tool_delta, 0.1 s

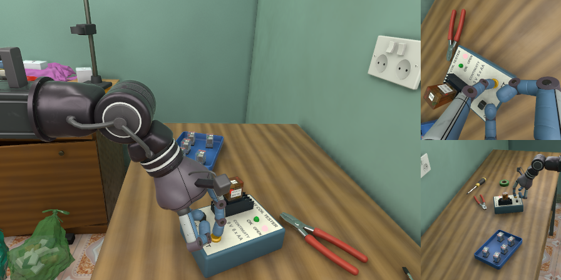R 23 336 359, 52 85 4, -79 50 -36, 10, tips 0 -1 147, 16 9 108, -17 9 108. Camera 405, 2 42 91, 100 -4 0

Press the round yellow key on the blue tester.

R500501502499500500500t500501499i500500500m500500500
